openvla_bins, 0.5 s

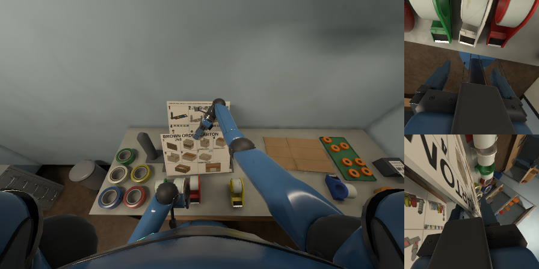R -37 7 809, -58 76 28, -2 33 -94, 40. L -123 344 654, 0 61 79, 100 0 0, 94. Base. Head 0 52. Camera 904, 0 -61 -79

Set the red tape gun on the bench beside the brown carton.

149 101 119 128 128 128 109 128 128 128 128 128 128 255 128 128 128 128 128
